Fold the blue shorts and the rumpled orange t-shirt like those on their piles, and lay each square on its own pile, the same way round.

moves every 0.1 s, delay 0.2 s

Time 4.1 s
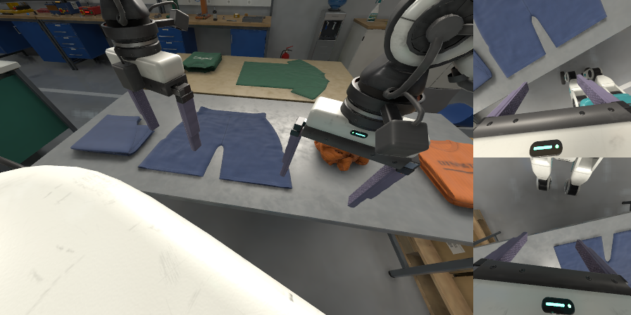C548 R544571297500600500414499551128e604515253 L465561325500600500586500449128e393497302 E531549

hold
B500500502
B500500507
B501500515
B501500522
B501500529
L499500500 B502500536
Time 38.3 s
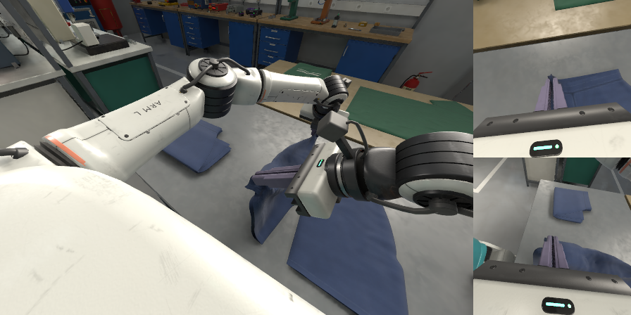C548 R516576305443570544561500579003e619530238 L583602376532585542579500439006e491532325 E531549

R523488483501499502500 L512494492
R524489483501500502500 L512494491
R524491482501500502500 L512494491
R523491483 L512495492
R519493487500500501500e505498469 L510497494
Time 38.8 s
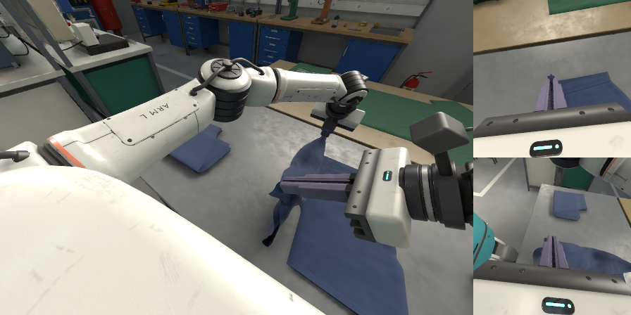C548 R529568296440566546561500579003e627531218 L589598372532585542579500439006e497531321 E531549

R513496490500500501500 L507498495
R507498495
hold
hold
hold
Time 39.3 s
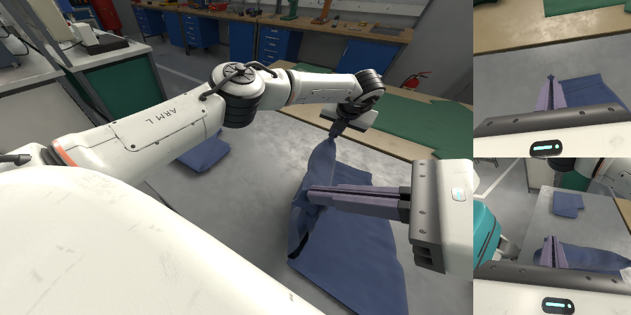C548 R538565290439564546561500579003e630531204 L594596369532585542580500439006e502531317 E531549

L501500500
hold
hold
hold
hold
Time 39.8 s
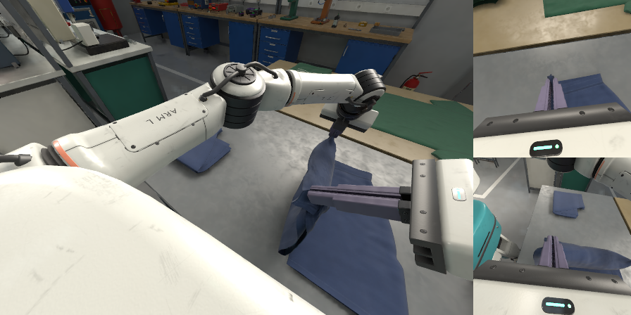C548 R538565290439565546561500579003e630531204 L594596369532585542579500439006e502531316 E531549

hold
hold
hold
hold
hold
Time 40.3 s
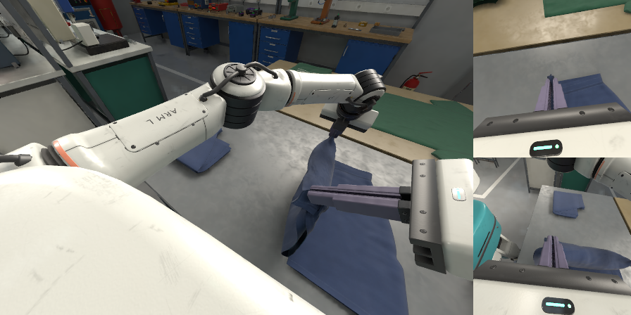C548 R538565290439565546561500579003e630531204 L594596369532585542579500439006e502531316 E531549

hold
hold
hold
hold
hold
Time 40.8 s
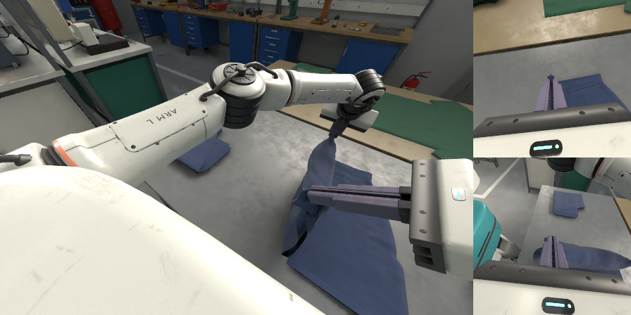C548 R538565290439565546561500579003e630531204 L594596369532585542580500439006e502531316 E531549

hold
R499500500500499500500 L498500501 B500500499
L497500502500499500500 B500500497
R499500501 L497500503 B500500494
R498500501500499500500 L497500503 B500500492
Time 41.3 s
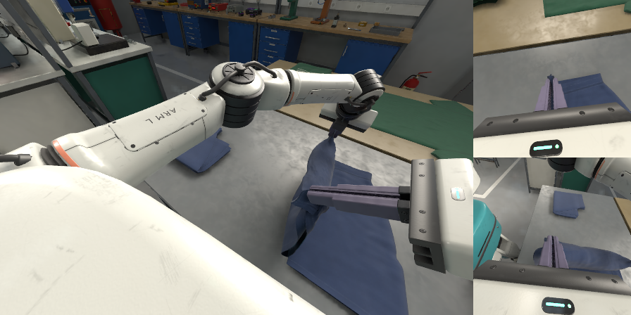C548 R538565290439565546560500580003e630531204 L594596369532585542580500440006e501531317 E531549

R497500501 L495499504500499500500 B500500490
R496500502500498500500 L492499506500498500500 B500500487
R495499503 L489500507500498500500 B500500485
R494499503500498501500 L488500508500498500500 B500500484
R493500504500497501500 L485500509500497500500 B500500483
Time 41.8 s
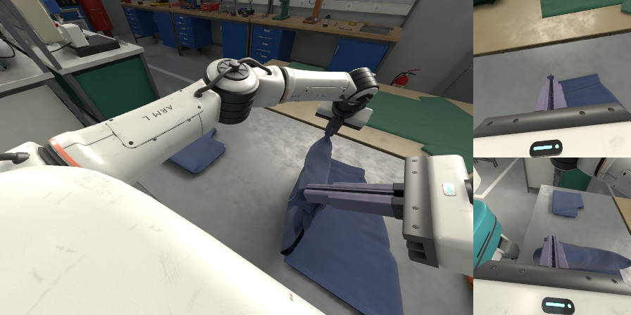C548 R536565291438565544558500581003e629531207 L590596371530585543581500442006e499531319 E531549

R492500505500497500500 L483500510500497500500 B500500481
R491500505500496500500 L481500511500497500500 B500500479
R491500505500496500500 L480500511500496500500 B500500478
R490500504500496500500 L479500512500496500500 B500500478
R489499504500496500500 L477500513500496500500 B500500478
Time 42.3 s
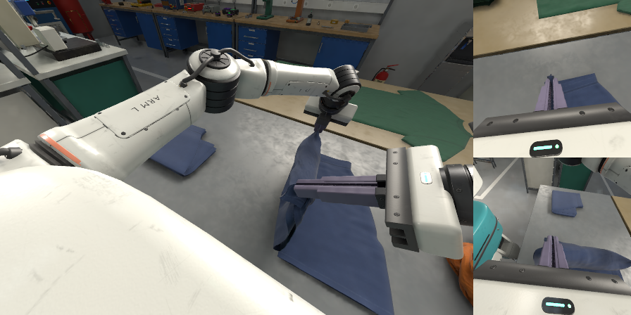C548 R532565293435564540553501585003e629532214 L581596377528585544584500446006e491529324 E531549

R489499505500496500500 L475500513500496500500 B500500477
R488500505500496500500 L475500512500495500500 B500500477
R488500505500496500500 L475500511500495500500 B500500477
R488500505500495500500 L474500511500496500500 B500500478
R488500505500495500500 L474500512500496500500 B500500478
